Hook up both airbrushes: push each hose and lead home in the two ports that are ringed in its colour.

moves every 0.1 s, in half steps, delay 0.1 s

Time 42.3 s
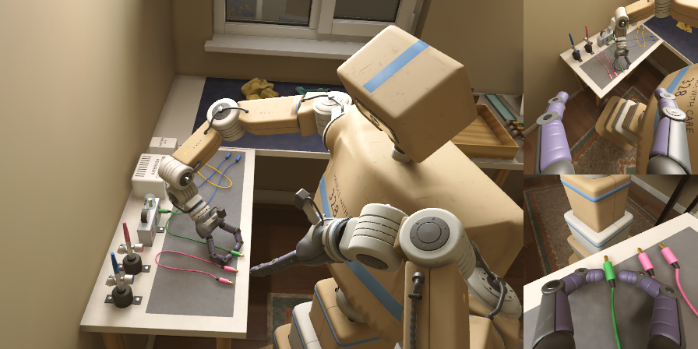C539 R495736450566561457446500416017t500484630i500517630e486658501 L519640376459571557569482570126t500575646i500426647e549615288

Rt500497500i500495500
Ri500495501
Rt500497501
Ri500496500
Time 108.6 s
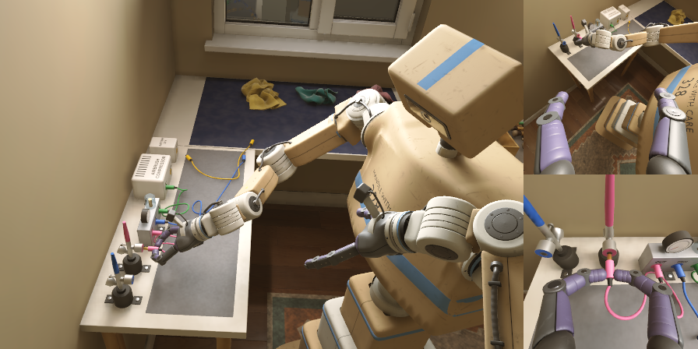C539 R442717435420560506508500600007t500487630i500510631e522686491 L542640381460571557569482570126t500575646i500426647e572615293

R489500501
R489500503
R487500502t500516489i500477485
R487502502t500518487i500474481
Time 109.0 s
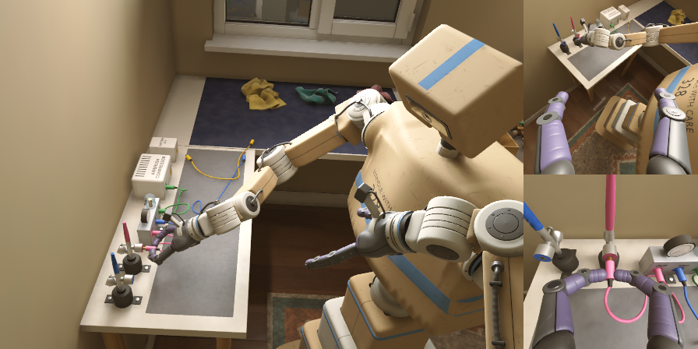C539 R440717435420560506507500600007t500487630i500511631e522686490 L542640381460571558569482570126t500575646i500426647e572615293

Rt500520485i500470477
R491500503t500522483i500468473
Rt500524480i500465469
Rt500525479i500464467
hold
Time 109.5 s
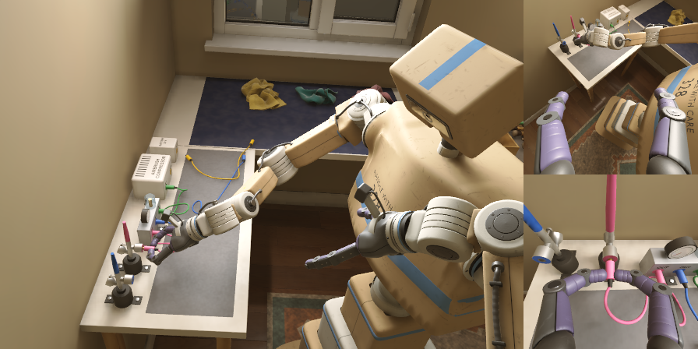C539 R439717435420560506507500600007t500487629i500511631e522686489 L542640380460571558569482570126t500575646i500426647e572615293

hold
R488500504
R485500506
R483498507
R481498506t500524480i500464465
hold
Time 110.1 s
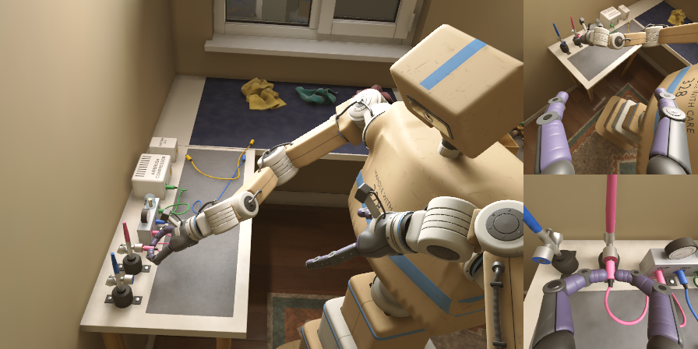C539 R439717435420560506507500600007t500488629i500511631e522686489 L542640380459571558569482570126t500575646i500426647e572615293

R490502505
hold
hold
hold
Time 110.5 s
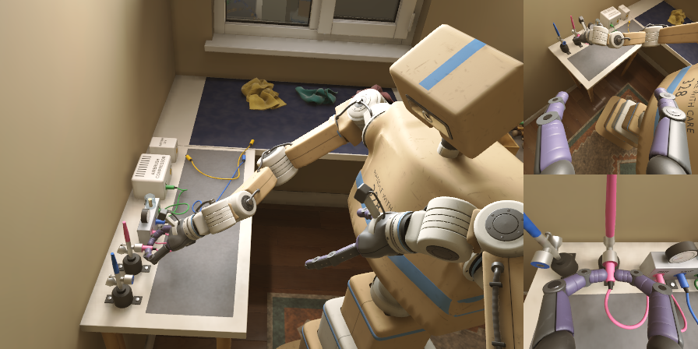C539 R437716435420560506507500600007t500488629i500511631e522686488 L542640380460571558569482570126t500575646i500426647e572615293

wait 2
R496502505
R500504506t500519486i500470476
Rt500507496i500488494
R501504504t500499500i500501500
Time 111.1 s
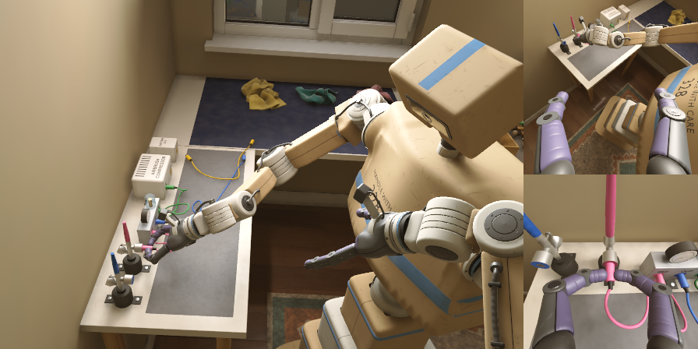C539 R438716435420560506507500600007t500487629i500511631e522686488 L542640380460571558569482570126t500575646i500426647e572615293

Rt500497500i500503500
R501504504t500495499i500505500
Rt500493500i500508500
Rt500494501
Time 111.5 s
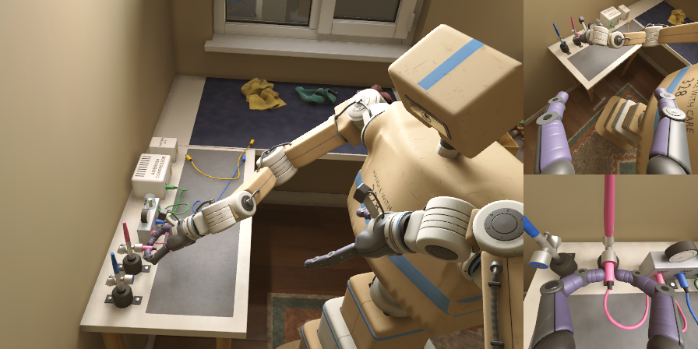C539 R437717436420560506507500600014t500483629i500514631e522686489 L542640380460571558569482570126t500575646i500426647e572615293

Rt500498501i500504500
Rt500501501i500501500
Rt500502500
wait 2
R508494501t500497500i500503500
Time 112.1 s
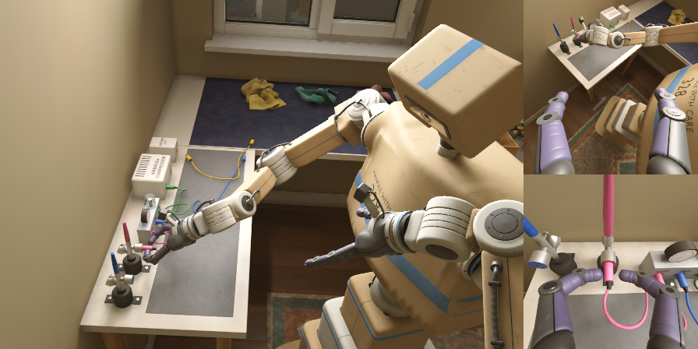C539 R437717436420560506507500600021t500481630i500519631e522686489 L542640381460571558569482570126t500575646i500426647e572615293

R518484504500502500500
R527476520500506500500t500497500
R529474539500510500500
R524482567501512503500
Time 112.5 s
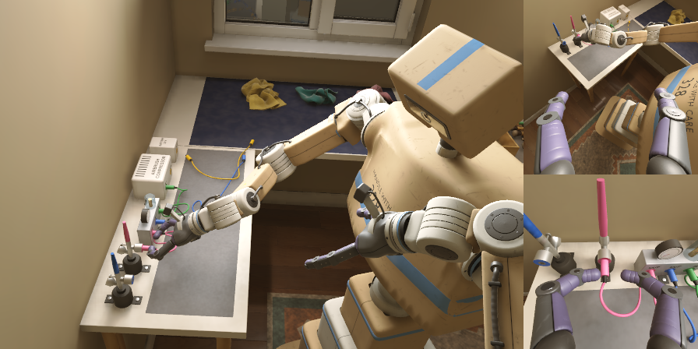C539 R441713438420560508510500600027t500478630i500521631e522685491 L542640381460571558569482570126t500575646i500426647e572615293

R518492592501514503500
R511500607500516500500
R510506611500516500500
R509510613501516503500
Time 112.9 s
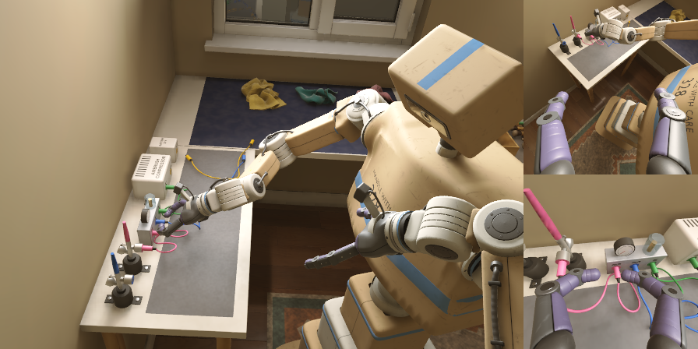C539 R444711458421559516520500598027t500478630i500522631e523684505 L542640381460571558569482570126t500575646i500426647e572615293

R509512613501516503500
R510512611502516501500
R511514613502516501500
R510514611501516503500e548506547
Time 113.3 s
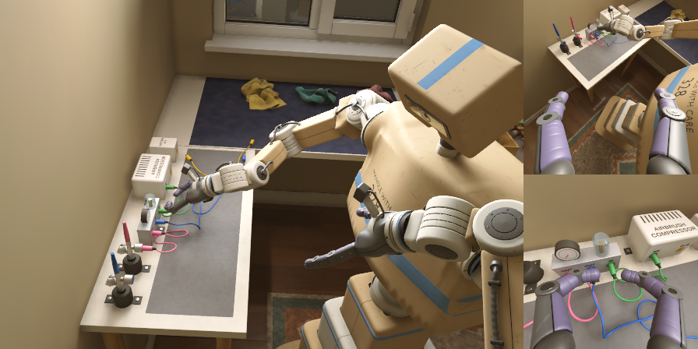C539 R446713482423558525531500595027t500478630i500522631e531684519 L542640381460571558569482570126t500575646i500426647e572615293

R508516610501516503500e549508542
R509516613502516501500e552512534
R509516613502516501500e551514525
R510516611501516503500e548512520
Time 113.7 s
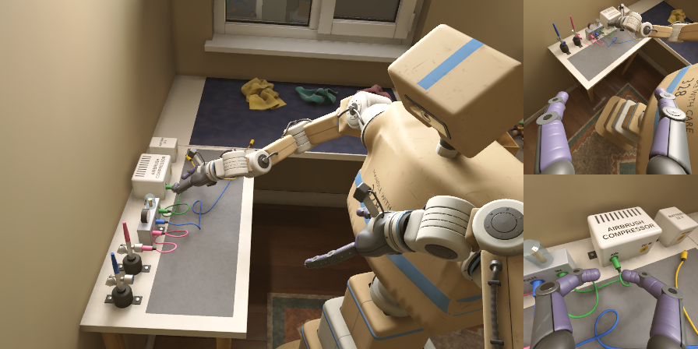C539 R448716506426558534541500591027t500478630i500522631e543686528 L542640381460571558569482570126t500575646i500426647e572615293

R510516611501516503500e543512516
R510518611501516503500e538510513
R509518608501516503500e530506510
R508522610501516503500e525502508
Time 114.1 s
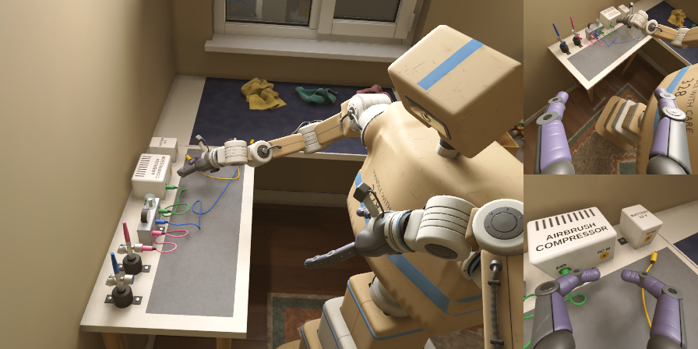C539 R450720530429557542551500586027t500478630i500522631e553690531 L542640381460571557569482570126t500575646i500426647e572615293

R509526608501516503500e516500508
R507528595502514501500e507498504
R503528575502510501500e497496501
R500520546502506501500e494496500
